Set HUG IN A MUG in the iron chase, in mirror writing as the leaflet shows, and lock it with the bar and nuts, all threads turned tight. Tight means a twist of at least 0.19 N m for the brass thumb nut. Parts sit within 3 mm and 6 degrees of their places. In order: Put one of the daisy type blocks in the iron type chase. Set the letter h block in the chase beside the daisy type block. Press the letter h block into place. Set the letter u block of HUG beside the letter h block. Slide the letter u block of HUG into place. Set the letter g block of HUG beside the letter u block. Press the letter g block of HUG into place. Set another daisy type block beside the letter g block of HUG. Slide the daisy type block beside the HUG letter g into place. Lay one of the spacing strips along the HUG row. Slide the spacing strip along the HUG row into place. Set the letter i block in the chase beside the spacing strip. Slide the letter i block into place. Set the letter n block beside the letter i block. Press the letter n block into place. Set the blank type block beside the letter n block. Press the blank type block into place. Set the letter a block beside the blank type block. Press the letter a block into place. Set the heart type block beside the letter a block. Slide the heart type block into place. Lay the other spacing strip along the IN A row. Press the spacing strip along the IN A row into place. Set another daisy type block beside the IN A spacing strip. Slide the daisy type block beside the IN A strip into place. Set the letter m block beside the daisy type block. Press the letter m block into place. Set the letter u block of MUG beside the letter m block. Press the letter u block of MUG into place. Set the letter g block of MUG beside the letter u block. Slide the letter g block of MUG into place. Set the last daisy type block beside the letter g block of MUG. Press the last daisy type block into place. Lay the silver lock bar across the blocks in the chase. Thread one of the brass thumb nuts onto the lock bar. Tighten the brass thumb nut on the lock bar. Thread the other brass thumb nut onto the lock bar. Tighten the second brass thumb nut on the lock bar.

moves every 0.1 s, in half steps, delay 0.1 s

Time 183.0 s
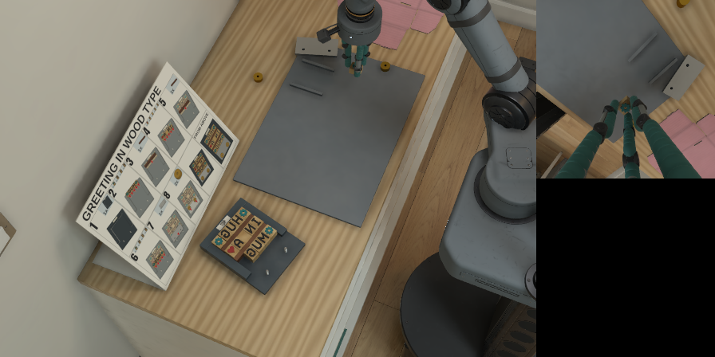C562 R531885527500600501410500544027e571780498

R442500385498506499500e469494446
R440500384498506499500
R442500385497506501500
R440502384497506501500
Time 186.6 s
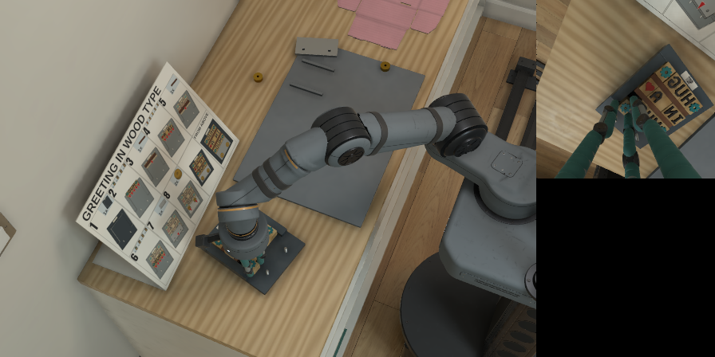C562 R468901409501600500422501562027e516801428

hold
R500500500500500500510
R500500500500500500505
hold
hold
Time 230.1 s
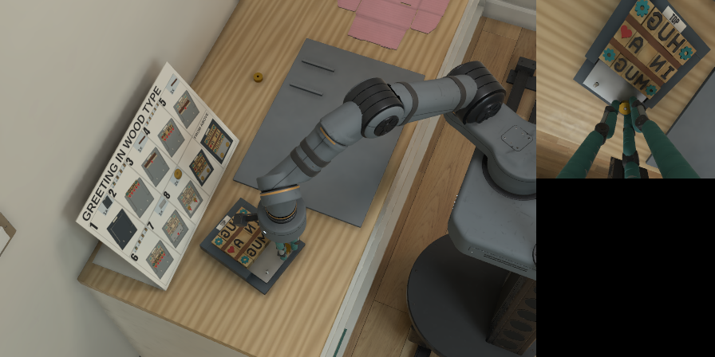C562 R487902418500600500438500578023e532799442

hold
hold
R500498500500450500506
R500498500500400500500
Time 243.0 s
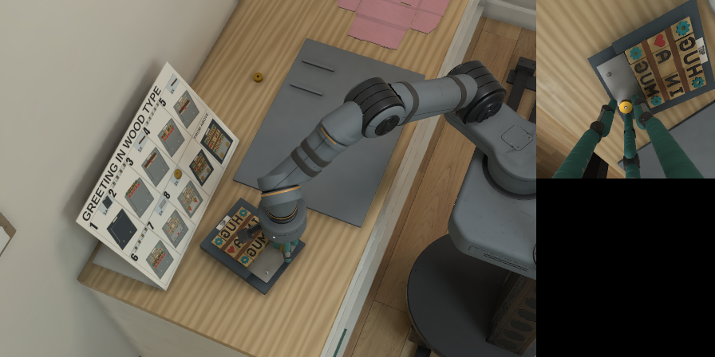C562 R487902418500600501407499537034e532798442

R500476500
R500466500
R500462500
R500470500
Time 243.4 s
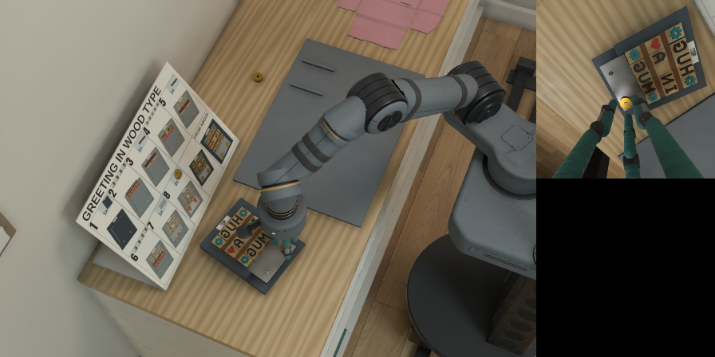C562 R487896418499600501407499537034e533796442

R500486500
hold
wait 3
R498502499
hold
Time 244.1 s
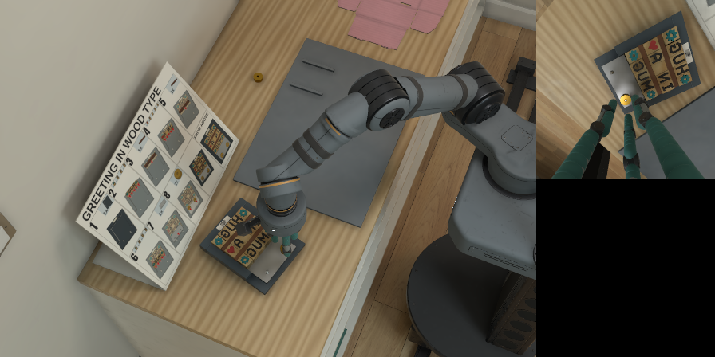C562 R487893418500600501407499537034e534794443

hold
hold
R500482513498488499500
R496466529498474499500
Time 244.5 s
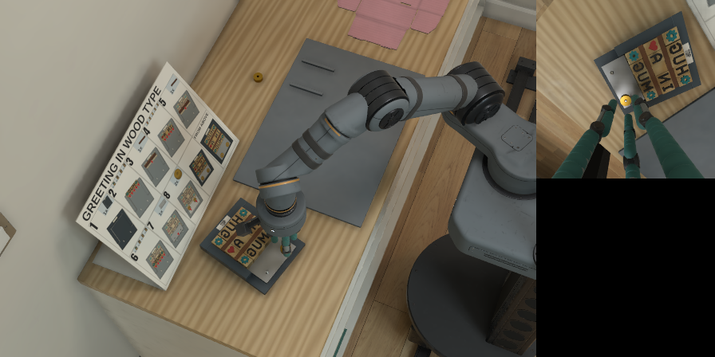C562 R487893418500600501407500536034e534794443

R492464559500454500500
R489472584502432501506
R486484603502414501500
R483496617502402501500e500500565
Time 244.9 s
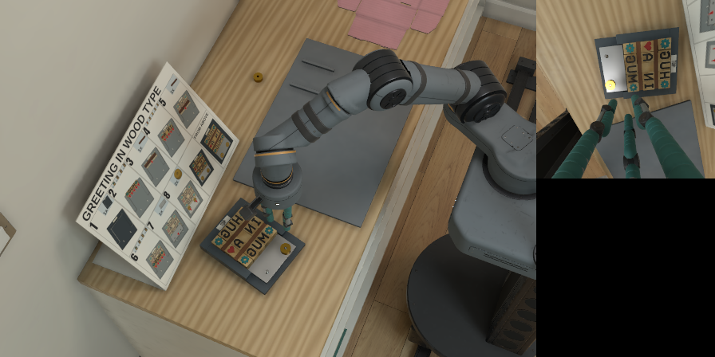C562 R485886433499600500400499494035e536789450

R483500622502396501500
R482500623502396501500
R483500622503396499500
R483500622503396499500
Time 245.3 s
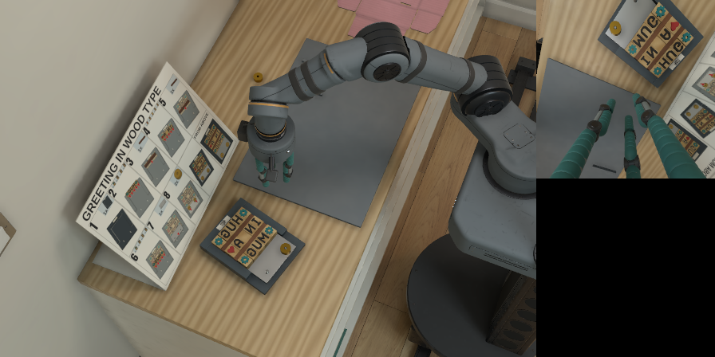C562 R481886460498600501433499426040e536788465

R483500622503396499500
R483500622504396502500
R480500622504396502500
R483500622504396500500
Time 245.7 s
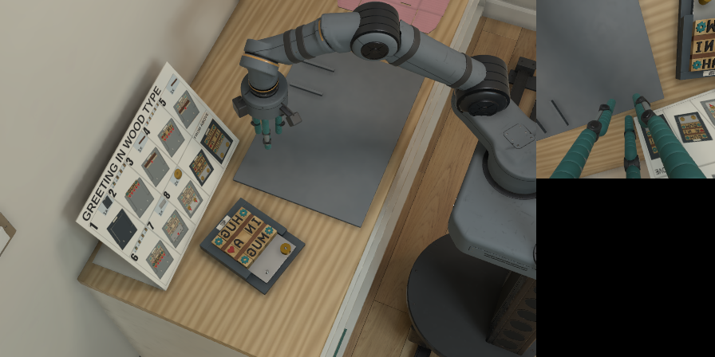C562 R478886487498600501506501400040e534790479

R481506621504396500500
R481514621504396500500
R482524623506396501500
R481534621506398501500
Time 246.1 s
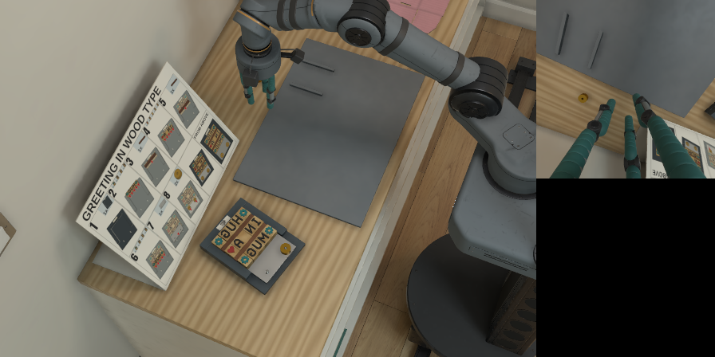C562 R475888514498600501576502434040e530797493

R483538608504406500500
R484536593504420502500
R487528565504444502500
R493516541504466502500
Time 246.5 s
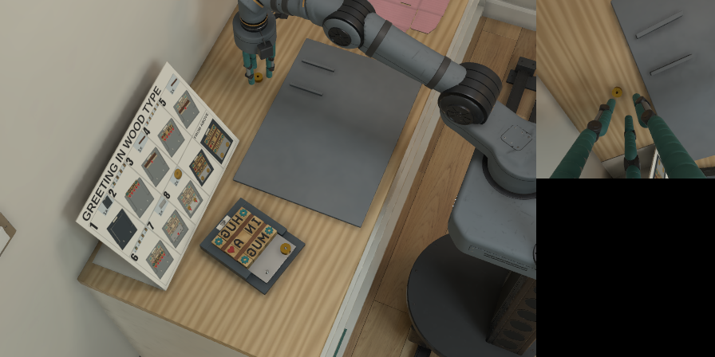C562 R472895536497600501600503494040e525813505

R494506517504482502500
hold
R497500501
hold
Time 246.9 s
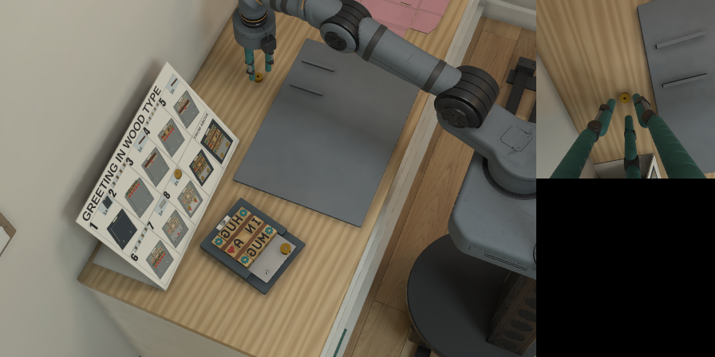C562 R471897540497600502600503505040e523819507

hold
R499514502500498500500
R500528504500494500500
R498538504
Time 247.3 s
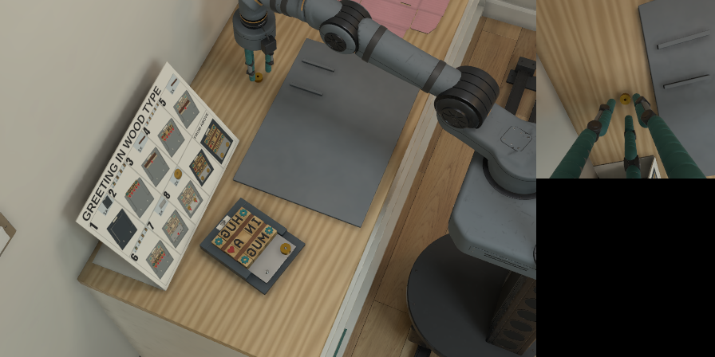C562 R471899540497600502600503506040e523820507

R497538501502498501492
R497530501
R499518502500500500500
R499508502
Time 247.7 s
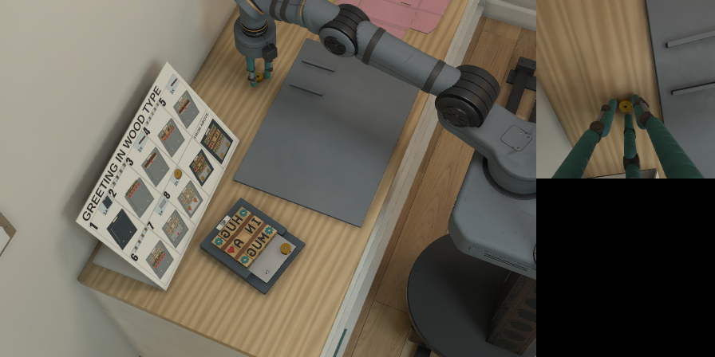C562 R471906541496600502600503508032e523824507

hold
hold
R500500500500500500486
R500500500
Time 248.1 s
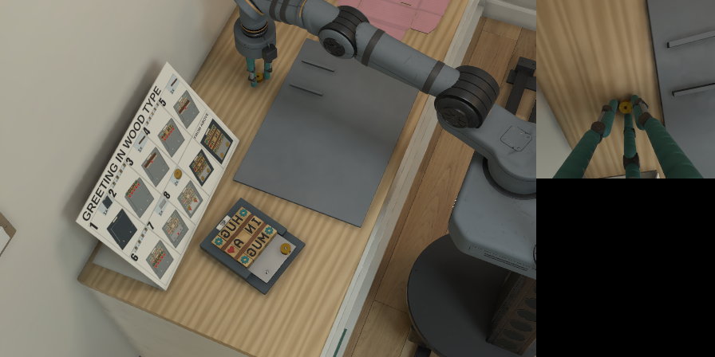C562 R471907541497600502600503508032e522825507

hold
hold
hold
hold
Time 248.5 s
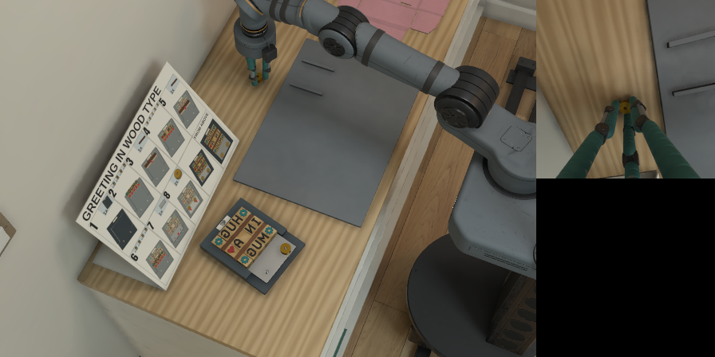C562 R471907541497600502600503508023e522825507

R500500500500500500494
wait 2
R500478500
R500452500
R502428496
R502418492500498500500
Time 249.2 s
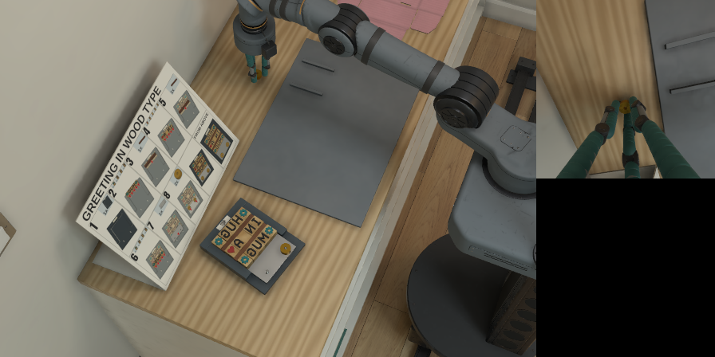C562 R471902541496600502600503508023e523823507

R503430472501492498500e505454485
R504452448499486497500e512442477
R506474418499478497500e521428463
R508488392499472497500
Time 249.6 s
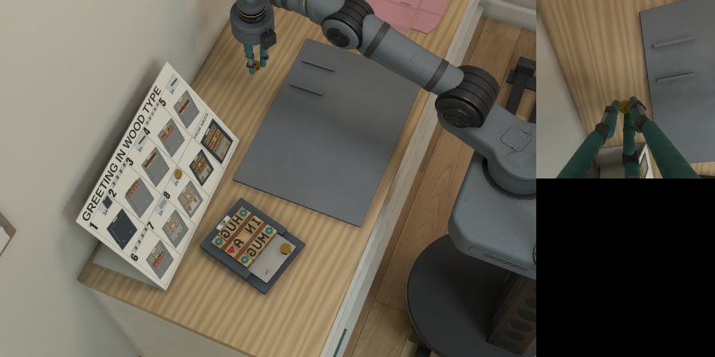C562 R471887535496600503599503514023e524811503

R509498377501466498500
R508500369499464497500
R509500368499464497500
R508500369499464497500
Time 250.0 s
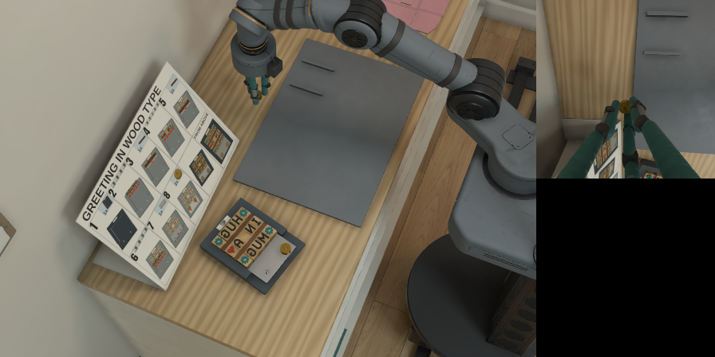C562 R472886509497600503592502538023e529797491

R508500369497464496500
R507500367497464496500
R506500369499464497500
R506500369499462497500e500498433
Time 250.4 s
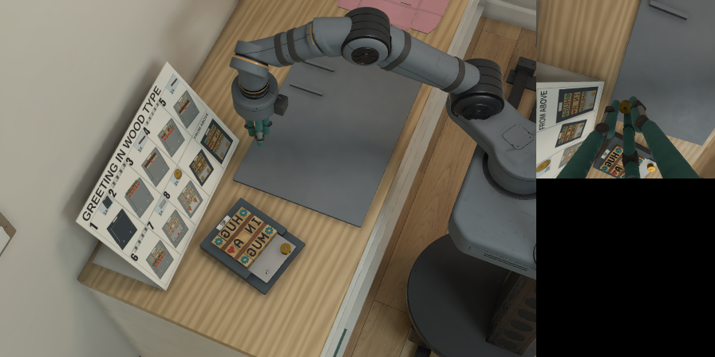C562 R473886480498600502578501562023e530792476

R506498369498462499500
R508500369498464499500
R508506369498464499500
R506512369499464497500
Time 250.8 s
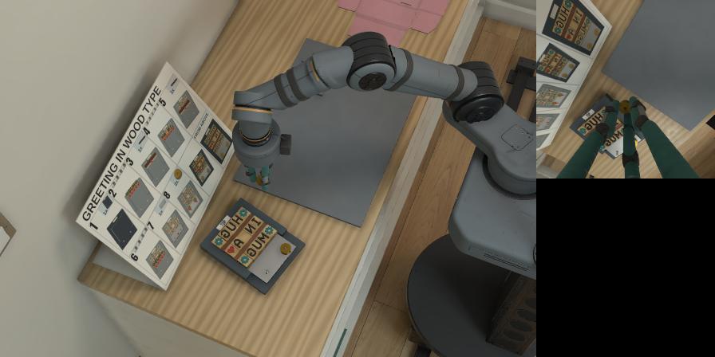C562 R475886451499600501558500582023e530791460

R506522369499464497500
R504532372500464500500
R505538384497468501500
R505534402497472501500
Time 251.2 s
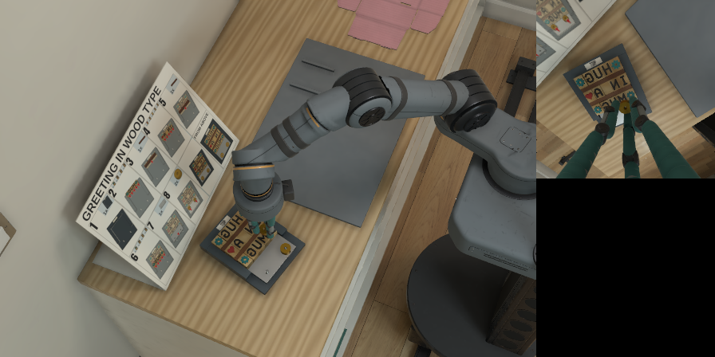C562 R476891422500600501533499595023e526795442

R504524430497480501500
R501514458497488501500
R500508482
R499502497500500500500
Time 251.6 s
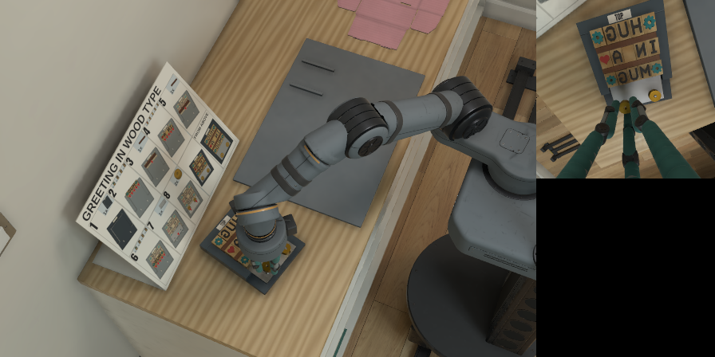C562 R477896405500600500517500599023e524799431

hold
hold
R499506502
R497512501
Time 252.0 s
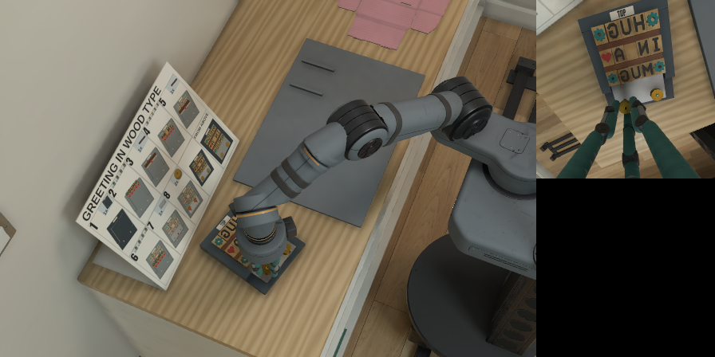C562 R476897405500600500517500599023e524800431

R497512501
R500510500
R502510501
R500510500
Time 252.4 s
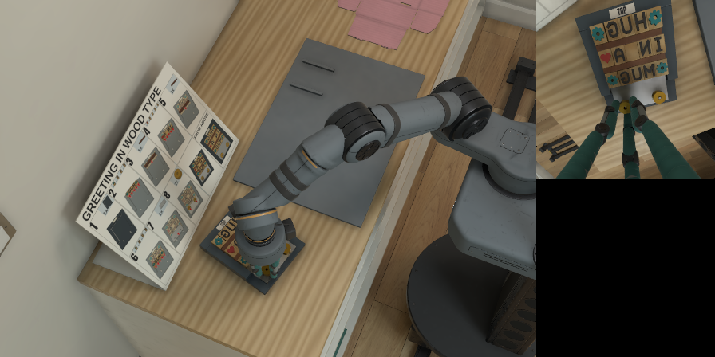C562 R476899405500600500517500599023e523801431

R500508500
hold
R500502500
hold
hold
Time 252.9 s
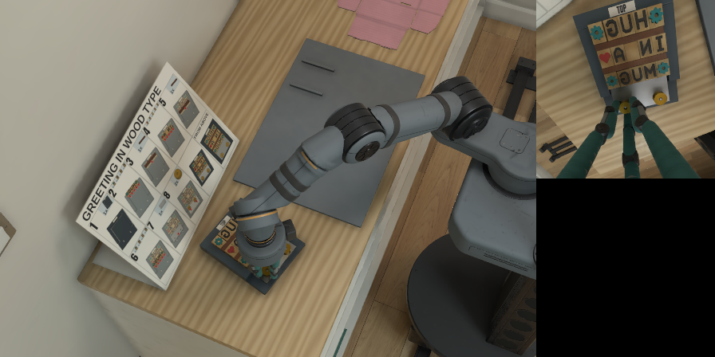C562 R476901405500600500517500599023e523802431

R500502500500548500500e503508504
R500502500500596500500
R500502500500610500500
R500502500500612500500
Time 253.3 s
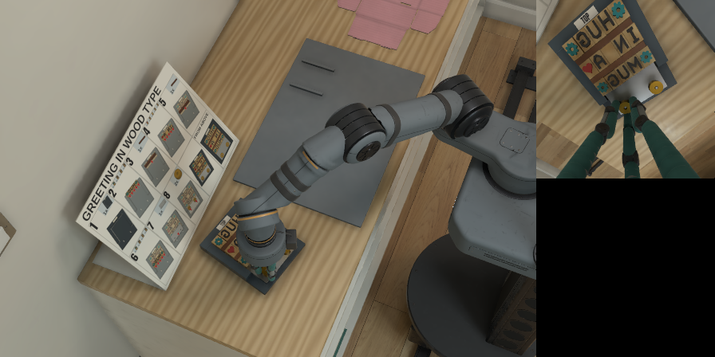C562 R476901405500600500559500581023e523803431

R500502500500612500500
R500502500500612500500e503512504
R500502500500612500500
R500502500500612500500
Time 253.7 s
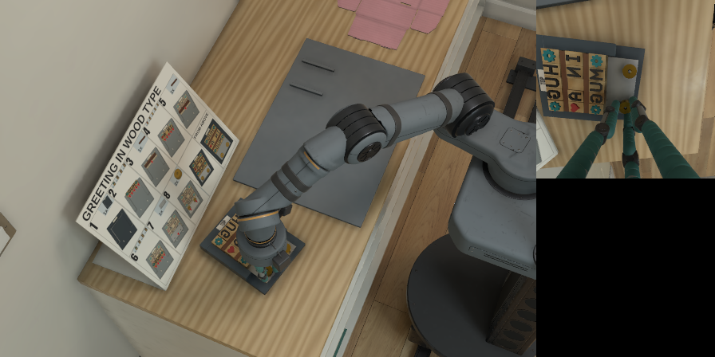C562 R476901405500600500600500508023e523804431

R500502500500612500500
R500502500498612499500
R500504500498614499500
R499504502500614500500
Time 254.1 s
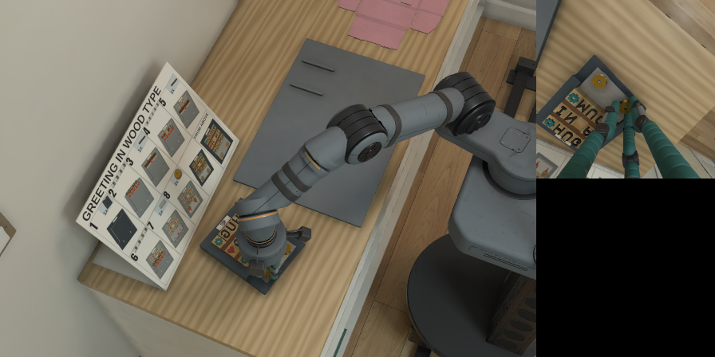C562 R476901405500600500571500430023e524805432

R499504502500612500500e501512503
R499504502500612500500
R499504502500612500500
R501504503498612499500
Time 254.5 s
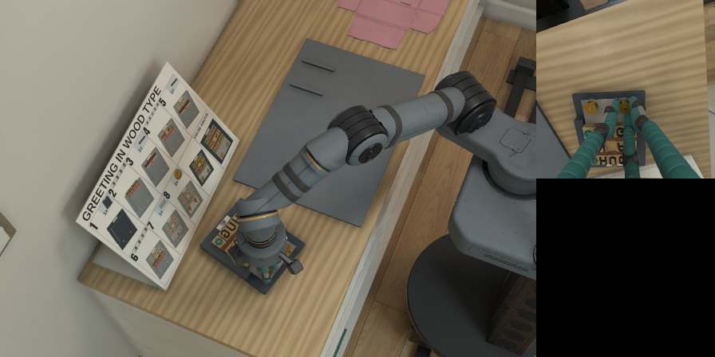C562 R476901405500600500493500400023e524806432

R501504503498612499500e503514508
R502504501501612498500
R502504501501614498500
R502504501500614500500
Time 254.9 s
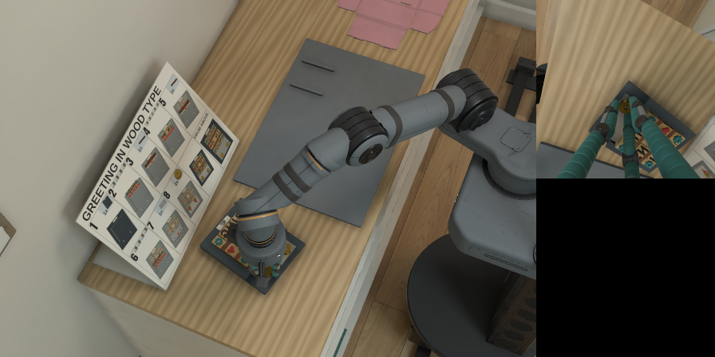C562 R476901405500600500420500441023e524808433

R502504501500612500500
R502504501501612498500
R502504501501612498500e504518504
R502504501498612499500
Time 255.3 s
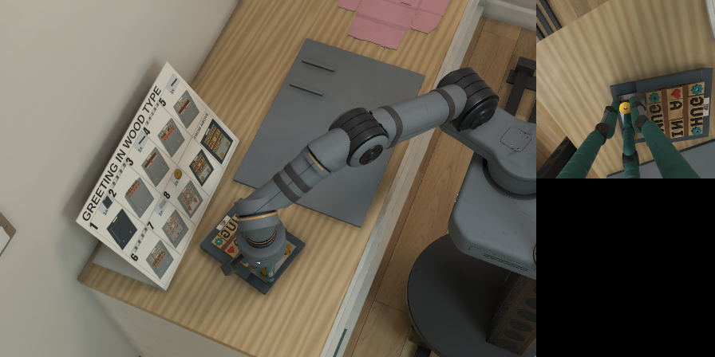C562 R476901405500600501403500523023e525809433

R502504501498612499500
R503504499501604498500
R503504499501564498500
R503504499500522500500
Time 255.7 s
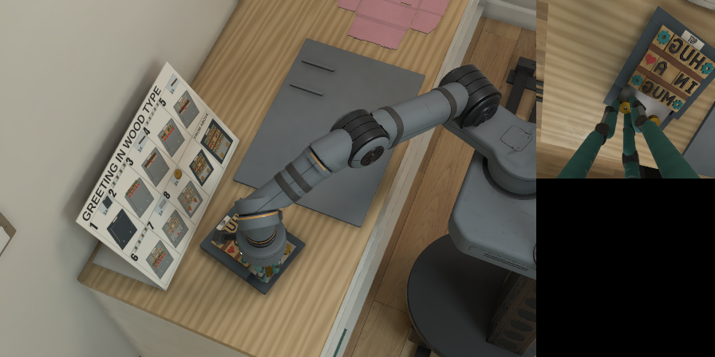C562 R476901405500600500447500585023e525812434

hold
hold
R500500500500500500500
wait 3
R501502498501450498510
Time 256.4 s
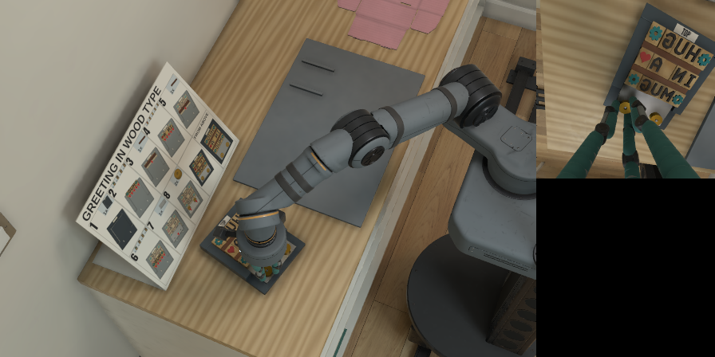C562 R476901405499600500451499587023e526812434

R501502498501400498507
R503504499500384500500
R499500502499382502500
R499498502500382500500
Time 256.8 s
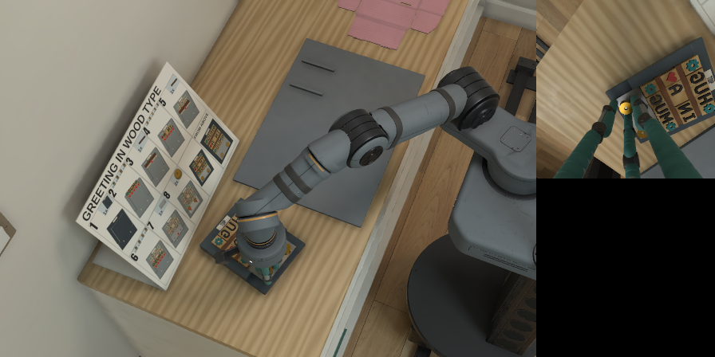C562 R476902405500600500406500534030e525811433

R500500500500384500500
R501500498500384500500e499496497
R500500500500382500500
R500500500500384500500
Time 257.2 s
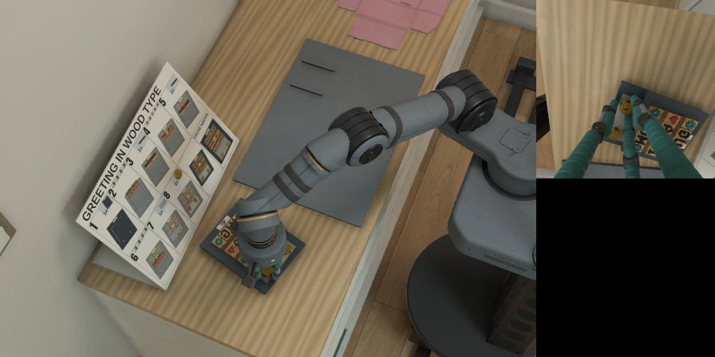C562 R476902405500600500415500448030e525808433

R497498501500384500500
R500500500500384500500
R500500500500384500500
R500500500500384500500
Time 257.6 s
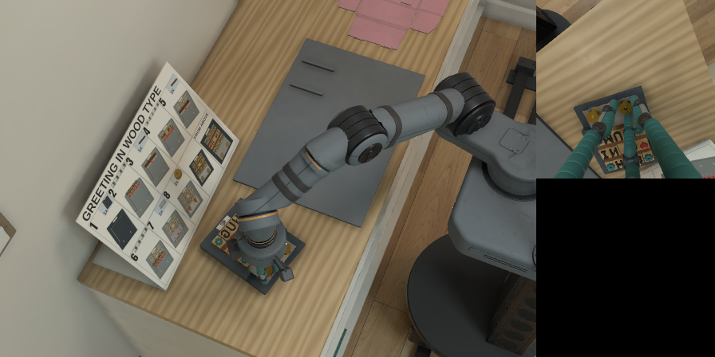C562 R476901405500600500487500401030e524806432

R500500500500382500500e496498498
R500500500500382500500
R500500500500384500500
R500502500500384500500
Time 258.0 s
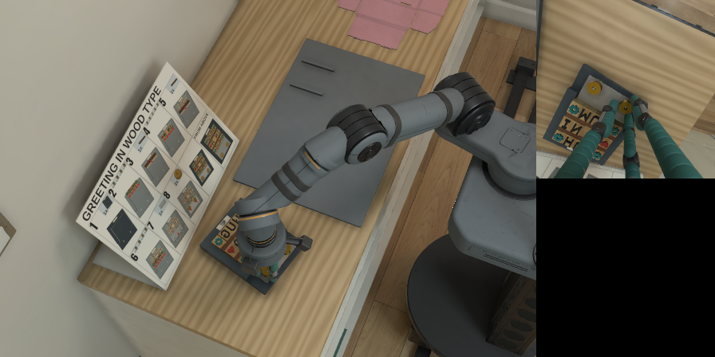C562 R476901405500600500570500428030e524805432

R500500500500384500500
R502500501500384500500e496500498
R500500500500384500500
R500500500502384501500
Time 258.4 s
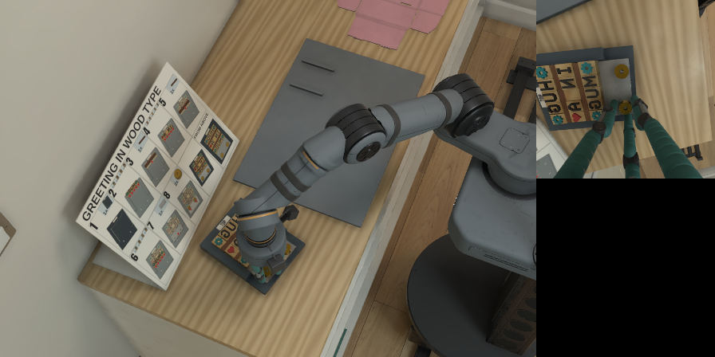C562 R476901405500600500600500509030e523804432

R500500500502382501500
R500500500500382500500
R500500500500400500491
R500500500500484500500e500504500
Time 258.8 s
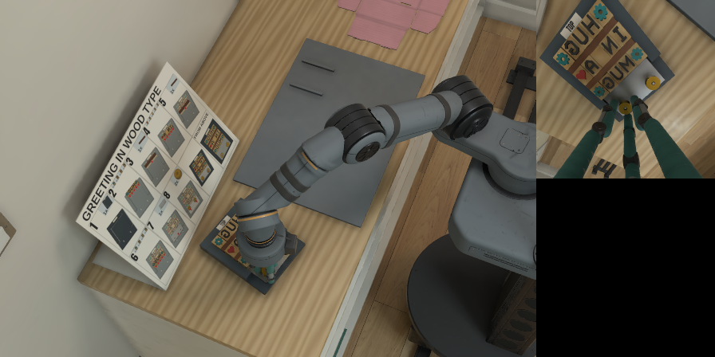C562 R476901405500600500556500583030e523803431

R500500500500572500500
R502500501500610500500
R502500501500618500500
R502500501501618498500e501510503
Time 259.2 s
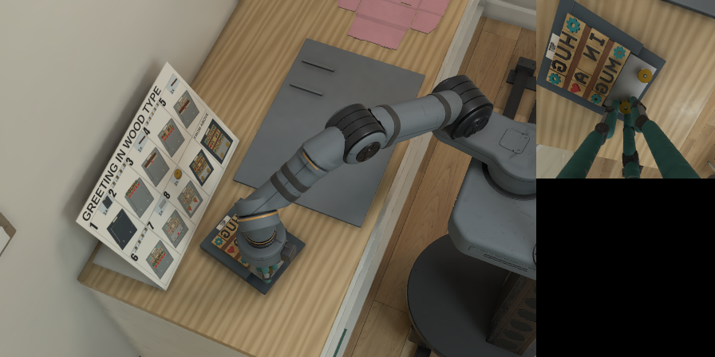C562 R476901405499600500589500546023e523803431

R502500501501616498500
R502500501500616500500
R502500501500618500500
R502500501498616499500
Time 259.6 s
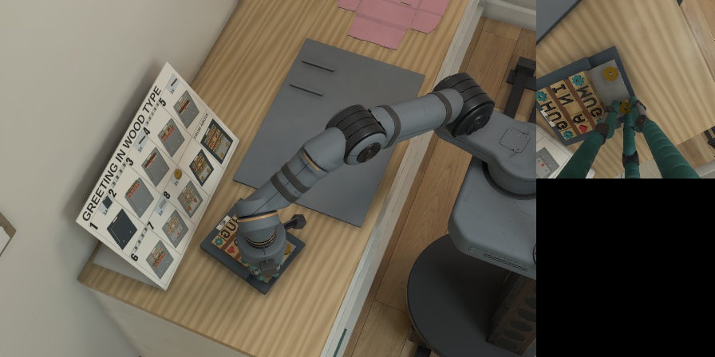C562 R476901405500600501591501459023e523804431

R502500501498616499500
R501500498500616500500e502512501
R501500498500616500500
R500500500500616500500
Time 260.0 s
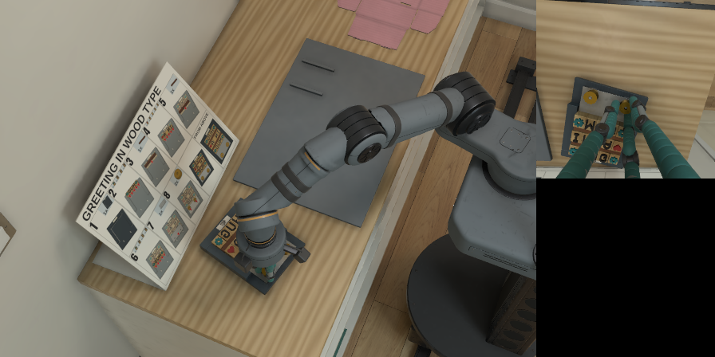C562 R476901405500600501526501403023e524806432

R500500500498618499500
R500500500500618500500
R500500500500616500500e503512504
R500500500500616500500
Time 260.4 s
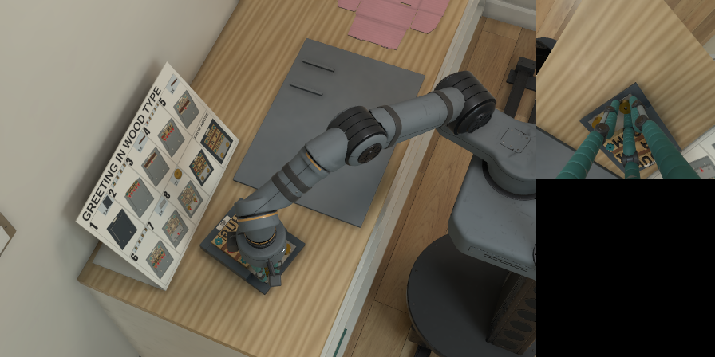C562 R476901405500600501440500420023e524807432

R500500500500616500500
R500500500500616500500
R500500500500616500500
R500500500500616500500e504514504
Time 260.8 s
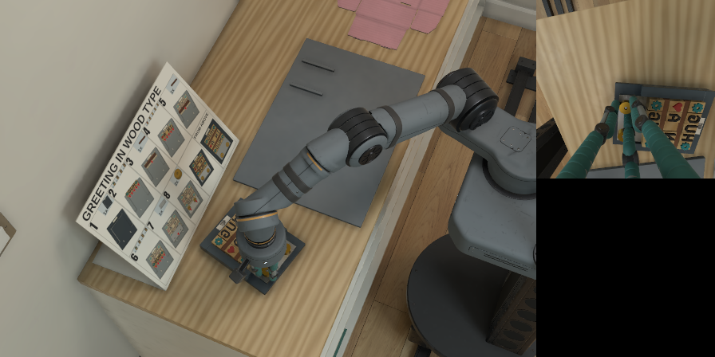C562 R476902405500600500400500496023e524809433

R500500500500618500500
R500500500500618500500
R500500500500608500500
R500500500500566500500
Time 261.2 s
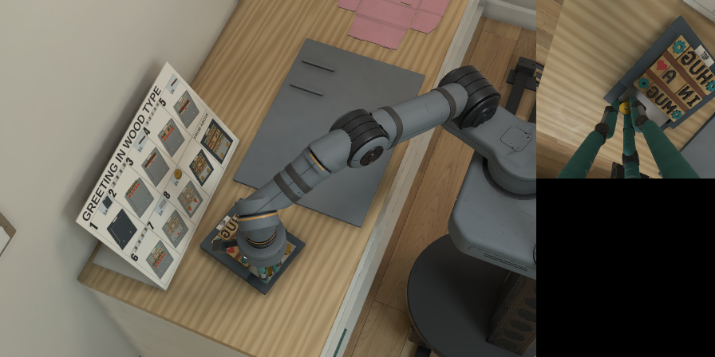C562 R476902405500600500434500575023e525812433

R502500501500522500500
hold
hold
R502500501500450500506
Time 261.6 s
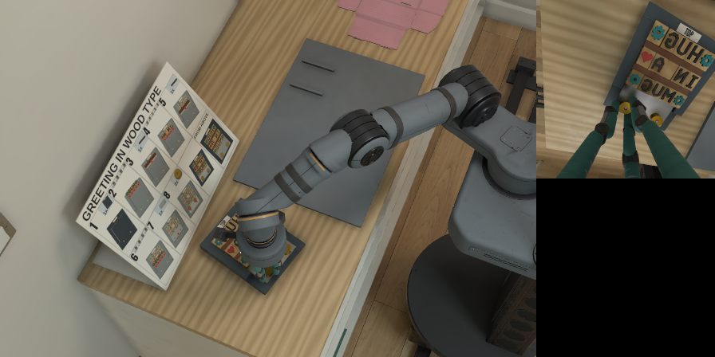C562 R476902405500600500450500586023e525812434

R502500501500400500500
R500500500500384500500e498496499
R498500499500382500500
R499500502500382500500
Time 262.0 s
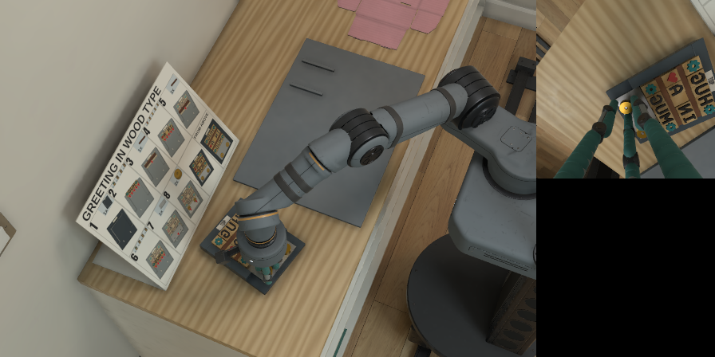C562 R476902405500600500406500533029e525811433

R500500500500384500500
R500500500500384500500
R500500500500384500500
R500500500499382502500
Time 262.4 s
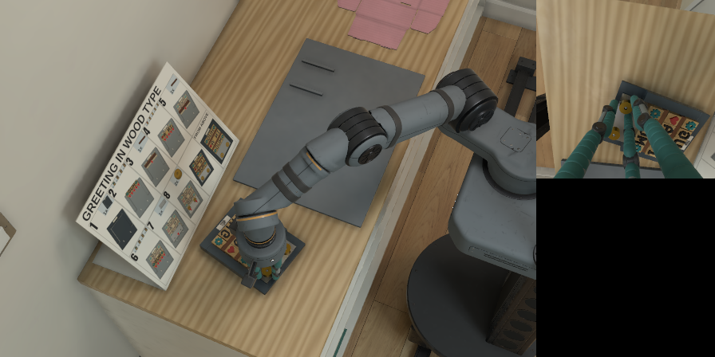C562 R476902405500600500415500447029e524808433

R500500500499384502500
R500498500500384500500e500500500
R500500500500384500500
R500502500500384500500
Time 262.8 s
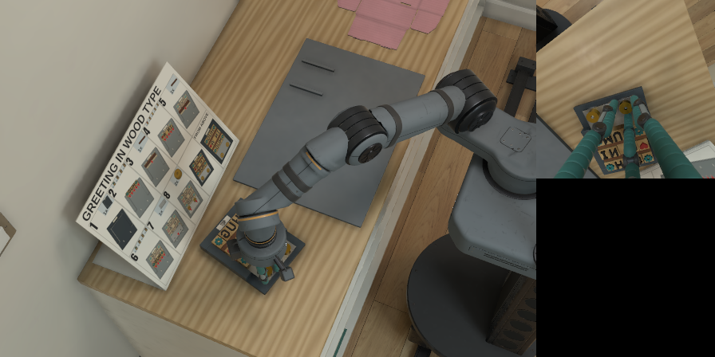C562 R476901405500600500488500401029e524807432

R500500500500382500500
R500500500500382500500
R500500500500384500500
R500500500500384500500
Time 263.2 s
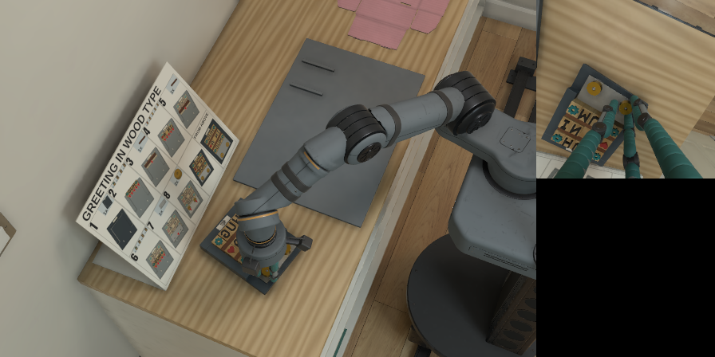C562 R476902405500600500570500429029e524805432

R500500500500384500500
R500500500500384500500e500502500
R500500500502384501500
R500500500502384501500
